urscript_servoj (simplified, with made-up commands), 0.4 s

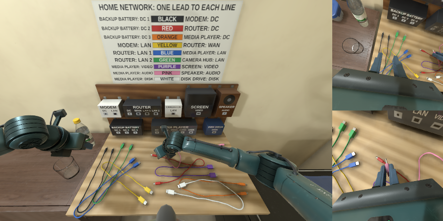R joints 56 20 -79 94 39 -67 40, 499 23 64, 41 29 -87, 57 -82 0, 10. L joints 49 82 -51 134 61 -73 54, 413 319 216, 49 1 -87, 1 -100 0, 30. Torso joints 492. Base. Head 0 34. Camera 118 0 588, 83 0 -56, 0 -100 0
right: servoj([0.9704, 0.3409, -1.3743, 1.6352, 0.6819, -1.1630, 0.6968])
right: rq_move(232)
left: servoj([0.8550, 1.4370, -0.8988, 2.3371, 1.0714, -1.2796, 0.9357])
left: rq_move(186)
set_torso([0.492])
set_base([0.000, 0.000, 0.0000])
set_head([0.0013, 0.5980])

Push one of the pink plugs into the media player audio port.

right: servoj([0.9706, 0.4192, -1.3172, 1.6132, 0.6269, -1.2239, 0.8891])
right: rq_move(255)
left: servoj([0.8530, 1.4370, -0.9002, 2.3375, 1.0684, -1.2782, 0.9371])
set_torso([0.493])
